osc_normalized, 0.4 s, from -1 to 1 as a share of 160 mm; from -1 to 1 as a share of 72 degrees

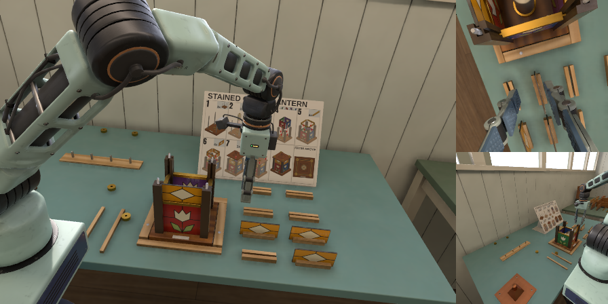R 275 -442 166, -1 1 -100, 100 0 -1, 42. Base. Camera -375 -401 657, 86 2 -51, 7 -99 8

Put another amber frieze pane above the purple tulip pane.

[0.055, -0.254, -0.358, 0.000, 0.000, 0.000, 0.39, 0.000, 0.000, 0.000]
